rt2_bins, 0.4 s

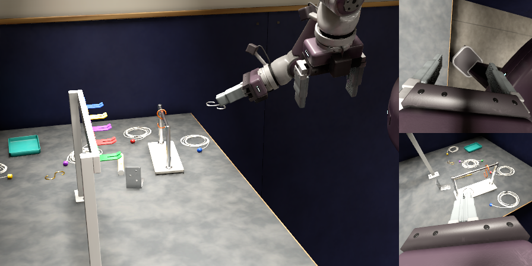R 589 -174 1102, 85 24 -46, 30 -95 8, 2. L 264 119 1235, 12 -42 -90, -82 -56 15, 94. Base. Camera 87 1139 1532, 37 -86 -35, -92 -40 -1

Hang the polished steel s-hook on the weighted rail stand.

0 138 121 117 84 110 163 244 129 127 128 128 128 128 0 128 128 128
